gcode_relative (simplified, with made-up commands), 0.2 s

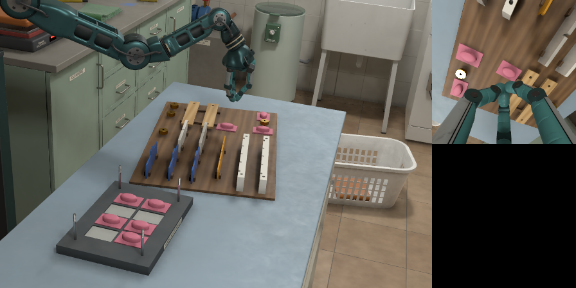R 640 259 121, 0 -1 -100, -99 -11 0, 1, tips 0 -5 153, 9 5 154, -9 5 153. Base. Camera 1020 -1452 800, -22 87 -44, 96 28 8

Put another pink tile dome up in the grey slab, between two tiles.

G91 G1 X0.0 Y0.0 Z0.0 A0.0 B0.0 C0.0 S0.0
M100 (thumb) 0.0 4.0 -2.9
M100 (index) -2.7 -1.0 -3.1
M100 (middle) 2.2 -2.0 -2.6
